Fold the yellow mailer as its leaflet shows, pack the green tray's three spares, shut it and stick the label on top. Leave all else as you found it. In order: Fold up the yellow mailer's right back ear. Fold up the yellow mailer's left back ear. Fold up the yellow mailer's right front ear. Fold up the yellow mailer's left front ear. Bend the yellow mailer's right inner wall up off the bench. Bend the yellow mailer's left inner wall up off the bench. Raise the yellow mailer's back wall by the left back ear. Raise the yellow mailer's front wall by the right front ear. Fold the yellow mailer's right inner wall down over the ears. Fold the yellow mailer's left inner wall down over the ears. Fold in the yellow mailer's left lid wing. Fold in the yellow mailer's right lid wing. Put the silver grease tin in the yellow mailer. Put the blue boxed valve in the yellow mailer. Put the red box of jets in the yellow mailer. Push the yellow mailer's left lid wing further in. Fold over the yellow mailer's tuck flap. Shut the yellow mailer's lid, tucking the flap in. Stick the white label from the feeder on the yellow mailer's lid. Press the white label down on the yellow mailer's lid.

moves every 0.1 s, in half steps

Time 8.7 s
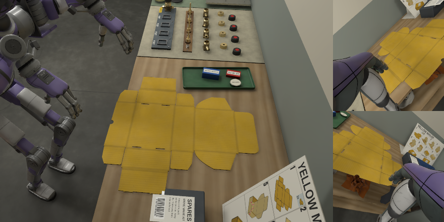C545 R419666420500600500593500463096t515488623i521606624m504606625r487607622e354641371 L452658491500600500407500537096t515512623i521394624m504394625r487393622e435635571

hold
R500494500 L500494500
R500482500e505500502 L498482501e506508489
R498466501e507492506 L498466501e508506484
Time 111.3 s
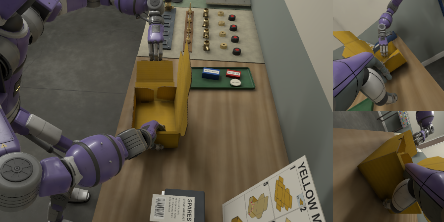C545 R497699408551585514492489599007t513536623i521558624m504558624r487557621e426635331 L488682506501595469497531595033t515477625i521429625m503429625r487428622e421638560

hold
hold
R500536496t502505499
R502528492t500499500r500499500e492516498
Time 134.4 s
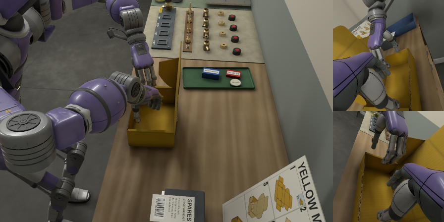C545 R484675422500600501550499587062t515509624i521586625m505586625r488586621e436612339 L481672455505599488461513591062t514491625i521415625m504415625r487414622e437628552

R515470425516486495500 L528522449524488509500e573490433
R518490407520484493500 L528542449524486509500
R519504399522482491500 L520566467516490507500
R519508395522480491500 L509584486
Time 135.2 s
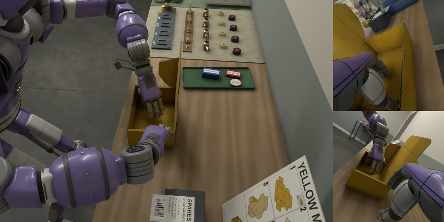C545 R494674382508594533525466591062t515509624i521585625m505586625r488586621e417627325 L485698447499600502454498589062t514491625i521415625m504415625r487414622e450637537

R568506449510496494500 L500522500
R587502476504504498500 L500518502e500500500
R584500494500506500500e570516553 L500518502
R568502499498506500500 L500524504
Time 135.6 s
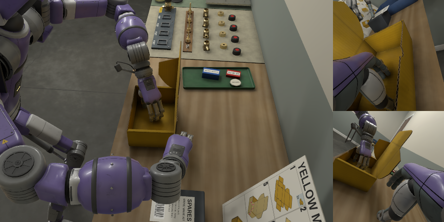C545 R511674377510592537525461589062t515509624i521585625m505586625r488586621e430631334 L486700446500600500454500589061t515492625i521416625m504416625r487414622e450638537

R542504500 Lm500499501
Lt501499500m500498501
R506500500498502500500 Li500498500m500497501
hold
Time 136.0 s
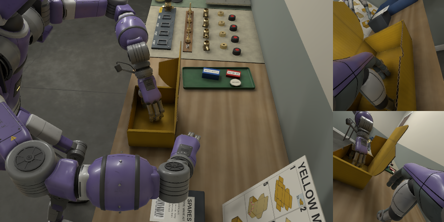C545 R514674377510593536527462589062t515509624i521585625m505586625r488586621e434632338 L486700446500600500455500589061t515493624i521416625m504416625r487414622e450638537

L498524504m500496501
hold
Lt501498500i499497500
Lm500495501
R504502498
hold
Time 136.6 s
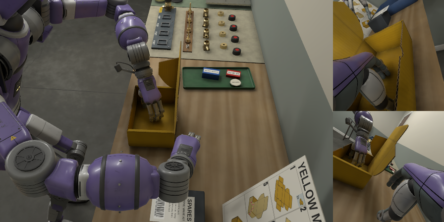C545 R514674377511593536527463589062t515509624i521585625m505586625r488586621e434632338 L486700446501600500455500589062t515492624i521416625m504416625r487414622e450638537

R504502500 Lt501498500i499497501m500495502
Lm500494502
Lt501497500i499496501
R504502508 L500526504
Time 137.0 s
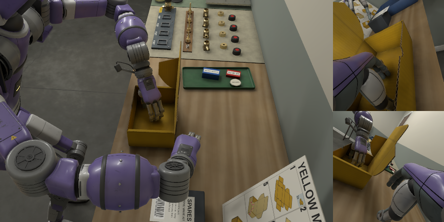C545 R514674377511593536527463589062t515509624i521585625m505586625r488586621e434632338 L485700446501600499455501589061t515492624i521416626m504416625r487414622e450638537

R503502530 Lm500493501
R500502550 L500528504t502497500
R493502560500498500500
R482502553 Li500495500
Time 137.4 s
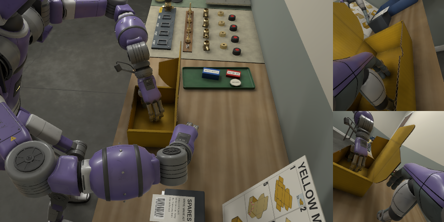C545 R513674388510593536526463589062t515509624i521585625m505586625r488586621e434633338 L486700446501600499455501589062t515492624i521416626m504414625r487414622e450638537

R460502532e467494470
R443502517e454492460 Lt502497501i500495499
R439502515502502500500e448492460
R443502523502506500500 Li499495499m500495501
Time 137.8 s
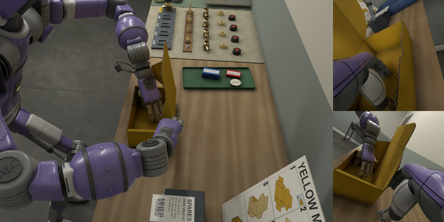C545 R501675392511593536528462588061t515509624i519584625m505586625r488586621e425631330 L486700446500600500455500589065t515493624i521412625m504415625r487414622e450638537

R446500534500510500500i502501501
R452500540500512500500 Lt502495501i499499500
R458500546500516500500i503503501 Li500501500
R468502553500518502500 Lt501496500i500502500m499498501
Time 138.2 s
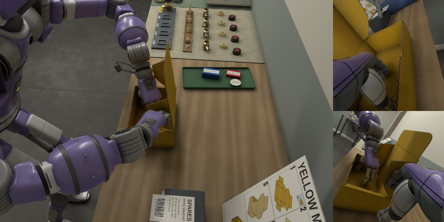C545 R492674401516593534538463585061t515509624i522585626m504583625r488586621e417629325 L486700446500600501455499589065t515493625i520411625m505415625r487414622e450638536

R481502559500520502500m500501500 Lt500492500i500506501m499501501
R497502560500520500500i499500499m500503500e518472507 Lt501488499i500508500m500503500
R513500557502514500500e535472518 Lt501487499i500509500
R528500545502508500500m500503500
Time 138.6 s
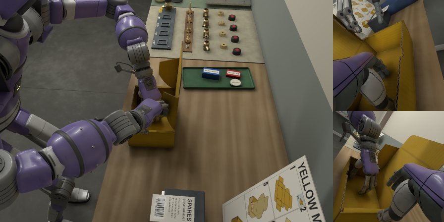C545 R491674413519593533548462579062t515509624i521586625m504585625r488584621e419624326 L486700446500600500455500589061t515491624i520413625m504416624r487414622e450638536

R537502532500504500500m500501500 Lt501489500
R537502520498502500500 Lt500494500i501505501m500500501
R536502512m500499500r500503500 Lt500497501i501503501
R528502507 Lt500499501m500499501
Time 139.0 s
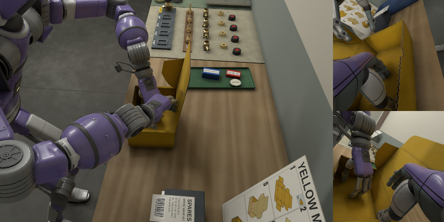C545 R498674417520593532549462578062t515509624i521586625m504586625r488584621e427623331 L486700446500600500454500589056t515488624i521415625m505418625r487414622e450638537

R516502505r499503500 Lt500500501i500501500m499498500
Lt500501500
Rr499504500 Lt500502500
Lm500498501
Rr499505500 Li501500501
Lt500502500
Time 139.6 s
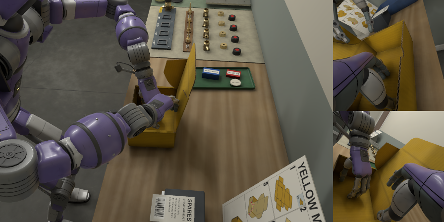C545 R499674417520593532549462578062t515509624i521586625m504585625r488584621e428624331 L486700446500600500454500589057t515488624i520416625m504417625r487414622e450638536

Rr498505501
Rr498505501
Rr498506501
R496500500498498502500
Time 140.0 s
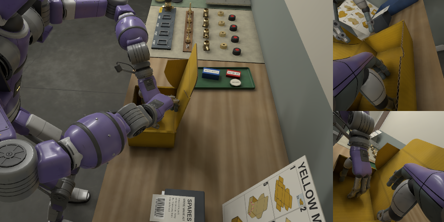C545 R499674417520593532549463579062t515509624i521586625m504585625r487586622e428624331 L486700446501600500454500589057t515489624i521416625m504417625r487414622e450638537

R474498501494496504500r499505500
R448494502488492507500
R428492501481490511500r500502499e481460487
R422490500479490513500e482456489
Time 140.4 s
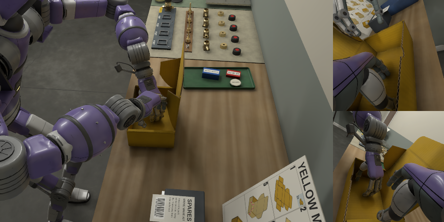C545 R486673417513596523546473585062t515509624i521586625m504585625r486589622e425619329 L486700446501600500454501589057t515489624i521416625m504417625r487414622e450638537

R430492503481490511500r501500499
R446496502486492509500r501498500
R474498501r501497500
Rr500497500
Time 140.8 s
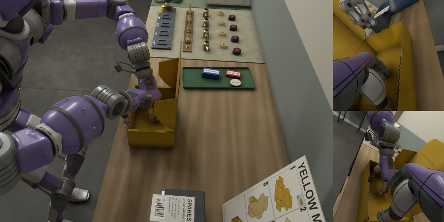C545 R477672417508598516544482588062t515509624i521586625m504585625r487588621e422614328 L486700446500600500454501589057t515488624i521416625m504417625r487414622e450638537

Rr500498500
hold
hold
hold
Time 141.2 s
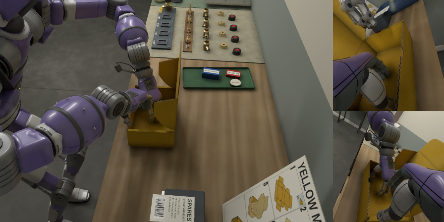C545 R477672417508598516544482588062t515509624i521586625m504585625r487586621e422614328 L486700446500600500454501589057t515488624i521416625m504417625r487414622e450638537

R487492483 L496506506
R470480465 L496482508t500503500i500499500
R455472444 L498446506t500503500i500499500m500498500r500499500
R445468425500498500500 L500412506502504500500t500504500i500498500m500497500r500498500e502448508
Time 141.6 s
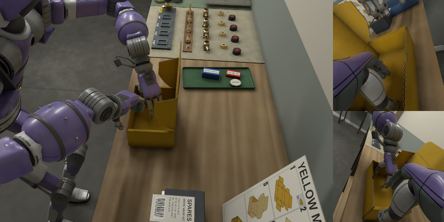C545 R470667408508598516544482588062t515509624i521586625m504585625r487586621e413615323 L485692447500600501455499589062t515491624i521414626m504414625r487414622e450636538

R450472414 L500404510i500498500
R456478408 L497404514500504500500
R460482404500496502500 L481412527500500502500i500499500
R460482402 L464422540500496502500
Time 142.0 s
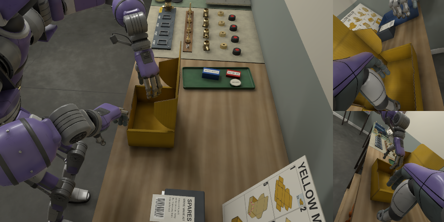C545 R460662388508598516542482589062t515509624i521586625m504585625r487586621e390619317 L483672452499600501456499590066t515494624i521413626m504412625r487412622e448626542

R462482402500496502500 L466446550500484500500
R462480402 L475466555500472500500
R462482402498498500500 L492484548500464500500
R462482402498496500500e444520507 L504494538500464500500
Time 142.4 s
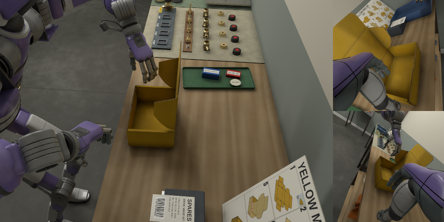C545 R452658367508598516540482590062t515509624i521586625m504585625r487586621e373623316 L479666462500600501438499578067t515494624i521412626m504412625r487412622e439622551

R463482400e454522508 L508496534500462500500e479490515
R464482404500498502500 L508496534500462500500
R470484419500498502500 L510496537500462500500
R477490439 L510498537500464500500
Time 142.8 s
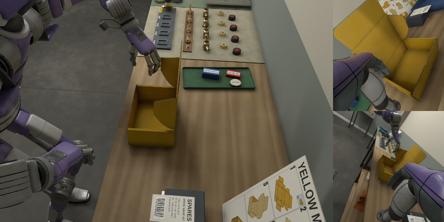C545 R445654349508598517538481590062t515509624i521586625m504585625r487586621e364627318 L481665470500600500418500558067t515494624i521412626m504412625r488412622e434621554

R487494467 L510496535500464500500
R497498488 L511496533500464500500
L511498531500466500500
L507498526500472500500
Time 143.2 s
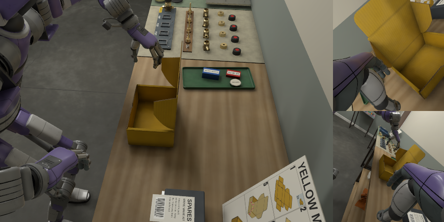C545 R444654346507598517538482591062t515509624i521586625m504585625r487586621e363627318 L483664477500600500406500535067t515494624i521412626m504412625r488412622e432621556

L503498516500484500500
L502500506502494498500
hold
hold
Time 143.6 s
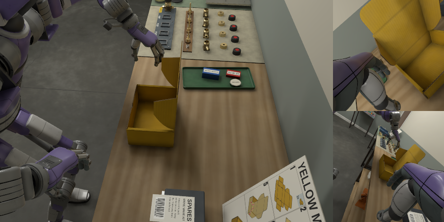C545 R444654346507598516538482591062t515509624i521586625m504585625r487586621e364627318 L483664478500600500405500530067t515494624i521412626m504412625r488412622e431621556

hold
hold
L498500498
R498500500 L496498498
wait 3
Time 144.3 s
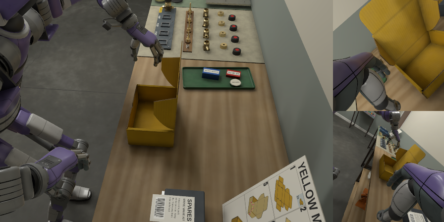C545 R443654346507598516538482591062t515509624i521586625m504585625r487586621e363627318 L482663478500600500405500531067t515494624i521412626m504412625r488412622e431621556

hold
B502503500
B505509500
L502502502 B508515500
B512521500
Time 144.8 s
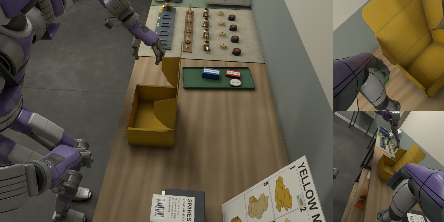C545 R445654349507598517538482591062t515509624i521586625m504585625r487586621e365627321 L485663481501600501405500531067t515494624i521412626m504412625r488412622e433621559

B515526500
B517530500
B519533500
B520535500
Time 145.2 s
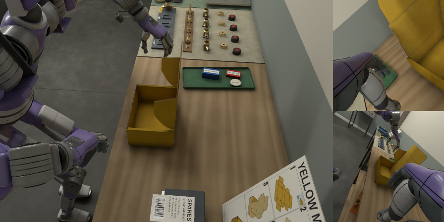C545 R452654359507598517538482591062t515509624i521586625m504585625r487586621e374627333 L491663491501600501405500531067t515494624i521412626m504412625r488412622e442621571

B520535500
B521535500
B520534500
B519532500
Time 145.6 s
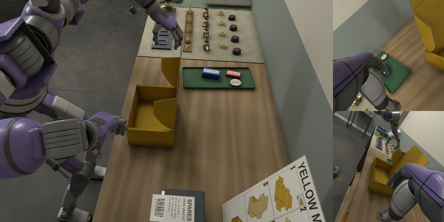C545 R464654375507598516538482591062t515509624i521586625m504585625r487586621e384627347 L503664507500600500405500531067t515494624i521412626m504412625r488412622e452621585

B516528500
B513523500
B510517500
B507512500
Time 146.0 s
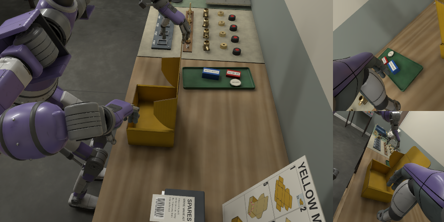C545 R471654386507598516538482591062t515509624i521586625m504585625r487586621e391627357 L510664518500600500405500531067t515494624i521412626m504412625r488412622e458621595

B504506500
hold
hold
hold
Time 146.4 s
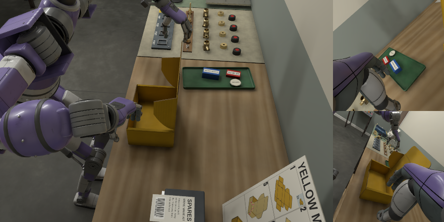C545 R472654387507598516538482591062t515509624i521586625m504585625r487586621e392627359 L511664519500600500405500531067t515494624i521412626m504412625r488412622e459621597

hold
hold
Lt500501500i500499500
Lt500505501i501494501m500497501r500508499
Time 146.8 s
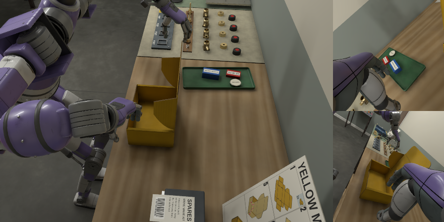C545 R472654387507598516538482591062t515509624i521586625m504585625r487586621e392627359 L511664519500600500405500531067t515494624i521412626m504412625r488412622e459621597

Lt500512500i502491500m501490500r501532487
Lt500515499i502485499m502485500r502546463
Lt500513498i502490499m502485499r502538450
Li501493499r502517459
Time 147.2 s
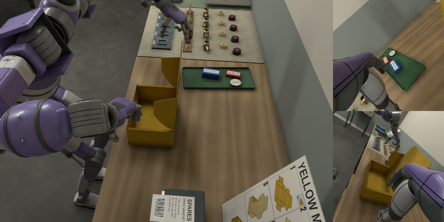C545 R472654387507598516538482591062t515509624i521586625m504585625r487586621e392627359 L511664519500600500405500531096t515510623i523396625m506396626r489460579e460621597

Li501497499
Lr500500493
Lr500500497
Lt500498501i500501500m500501500
L514502495t500488501i500506500m500507500
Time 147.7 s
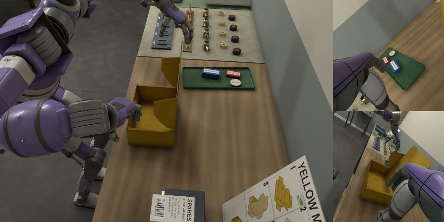C545 R472654387507598516538482591062t515509624i521586625m504585625r487586621e392627359 L511664519500600500405500531096t515512623i524396625m506394625r490460566e460621597

L539508484500498500500t500483501i500511500m500512500
L565514471500496500500i500509500m500512500
L586516464500496500500t500494500i500510500m500512500
L596518460500496500500t500496500i500505500m500505500e563506443
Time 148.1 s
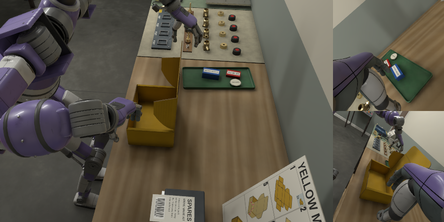C545 R472654387507598516538482591062t515509624i521586625m504585625r487586621e392627359 L524666513500600500404500529073t515495624i524408626m506408625r490460566e469622590

L600518459500496500500i500504500m500505500e563504435
L600518457500494498500i500499500m500501500e557506435
L600520457500494498500t500493500i500501500m500503500r500500499e553512430
L602520457500496498500t500499500i500502500r500499500e552510422
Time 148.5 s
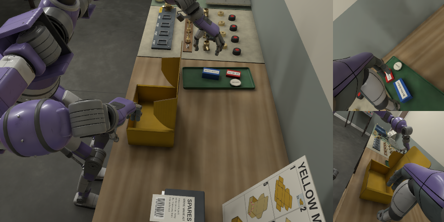C545 R472654387507598516538482591062t515509624i521586625m504585625r487586621e392627359 L545670504499600500403499525066t515492624i524411626m506412625r490460566e482624575

L600518459500496498500t500497500i500502500e546510420
L600516459498494498500t500503500i500502500r500500501e542508414
L600518459498494498500e536510408
L592516462e530508405
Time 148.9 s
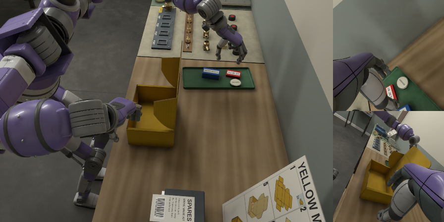C545 R472654387507598516538482591062t515509624i521586625m504585625r487586621e392627359 L564674496499600500402499522063t515491624i524413626m506413625r490460566e491626556

L571512469500496496500
L547508482
hold
L506500500
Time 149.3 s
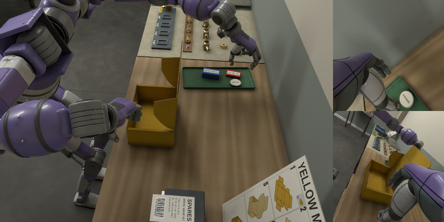C545 R472654387507598516538482591062t515509624i521586625m504585625r487586621e392627359 L577676491500600500402500520064t515492624i524414626m506413625r490460566e494627543

hold
L500500500
L496514500
L492540502
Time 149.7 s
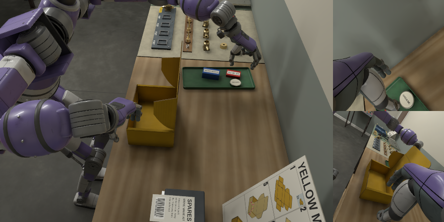C545 R472654387507598516538482591062t515509624i521586625m504585625r487586621e392627359 L577677491500600500402500520064t515492624i524414626m506413625r490460566e494627544

L490562502
L490576502
L494570500
L498560500
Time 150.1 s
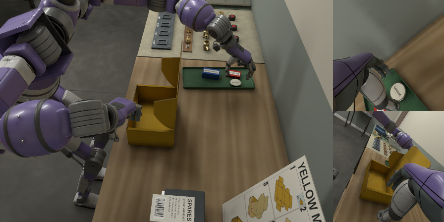C545 R472654387507598516538482591062t515509624i521586625m504585625r487586621e392627359 L575692491500600500402500520064t515492624i524414626m506413625r490460566e493635544

L500546500
L500532500e500508494
L500518500
hold
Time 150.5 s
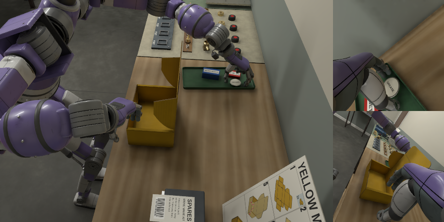C545 R472654387507598516539482591062t515509624i521586625m504585625r487586621e392627359 L575699491500600500402500520064t515492624i524414626m506413625r490460566e493638543

hold
Lt500499500
Lt500495500i500504500m500505500
hold
Lt500495500i500505500m500505500
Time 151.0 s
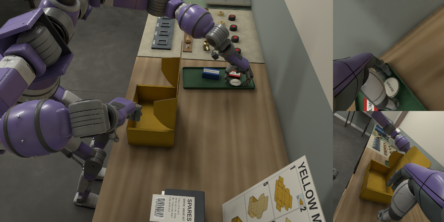C545 R472654387507598516538482591062t515509624i521586625m504585625r487586621e392627359 L575699491500600500402500520056t515489624i524417626m506417625r490460566e493638543

Lt500496500i500505500m500505500
Lt500496500i500505500m500505500
Lt500496500i500505500m500505500
Lt500496500i500505500m500505500
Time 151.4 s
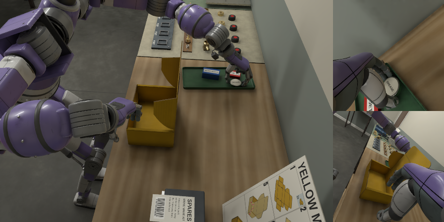C545 R472654387507598516538482591062t515509624i521586625m504585625r487586621e392627359 L575699491500600500402500520046t515484624i524423626m506423625r490460566e493638543

Lt500496500i500505500m500505500
Lt500496500i500506500m500505500
Lt500501500i500500499m500505500
Lt500496499i500502499m500501499r500500499
Lt501491499i500503499m500502499r500500497
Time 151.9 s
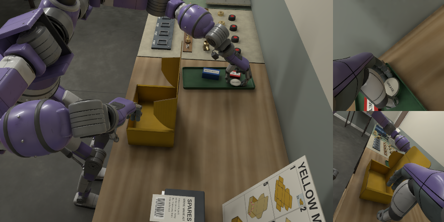C545 R472654387507598516538482591062t515509624i521586625m504585625r487586621e392627359 L575699491500600500402500520043t515484624i524426625m506427625r490460566e493638543

Lt501486498i499506499m500503498
Lr500500497
L500492500i499507499m500506498r500500497
L500480500m500506499
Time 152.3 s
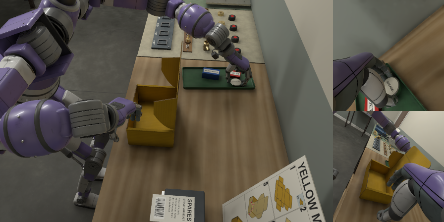C545 R472654387507598516538482591062t515509624i521586625m504585625r487586621e392627359 L575699491500600500402500520041t515482624i524426625m506426625r490460562e493637543

L500456500r500500497
L500428500m500505499r500500497
L494408502500500502500
L482400503r500499497
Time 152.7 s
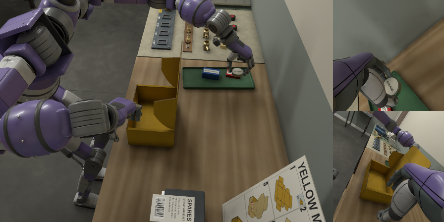C545 R472654387507598517538482591062t515509624i521586625m504585625r487586621e392627359 L574682491500600500402500520041t515482624i524426625m506427625r490460559e494631546

L456416506500498504500e492452546
L422442508502498506500
L399470513502496508500r500499499
L391488515502496508500
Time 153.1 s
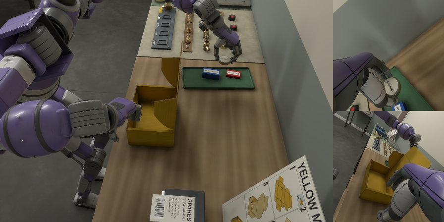C545 R472654387507598517538482591062t515509624i521586625m504585625r487586621e392627359 L557671494497600500402497517041t515482624i524426625m506427625r490458557e491624558

L389498513502496508500e475492559
L389502513502496510500r500499499e476492551
L389502509502496510500e478494541
L390500505500496510500e480496535
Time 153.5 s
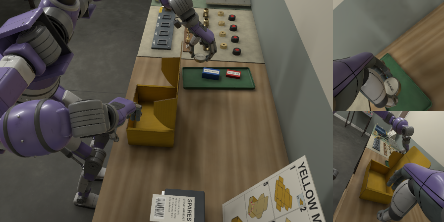C545 R472654387507598517538482591062t515509624i521586625m504585625r487586621e392627359 L532671496492600501401491515041t515482624i524426625m506427625r490457556e485622569

L390502497502496510500e489498520
L390502489501496512500e496498508
L391502481501496512500e502496496
L389502475502496510500e511498480
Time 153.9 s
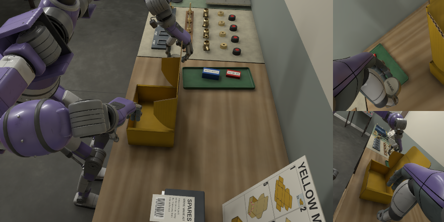C545 R472654387507598516538482591062t515509624i521586625m504585625r487586621e392627359 L509671494485599501402485511041t515482624i524426625m506427625r490457556e484622572

L391504467502494510500e520500467
L394504463501494512500e526500453
L398502459501496512500e529498437
L394504455502496510500e534494423
